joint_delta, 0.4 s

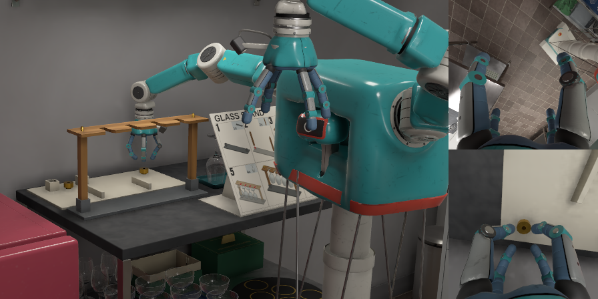R joints 38 94 -85 45 134 -63 -31, 245 -810 66, 0 0 -100, 93 -36 0, 40, tips 0 -27 123, 27 0 123, 0 27 123, -27 0 123. L joints 104 80 -70 84 -69 114 -58, 436 398 436, 0 0 -100, 0 -100 0, 126, tips 0 73 123, 73 0 123, 0 -73 123, -73 0 123. Torso joints 514. Base. Camera 1047 1418 656, -43 -87 -23, -90 43 3

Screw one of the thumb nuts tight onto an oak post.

R483483503494507517493486t500505499i493500498m500494498r507500498 B500500500
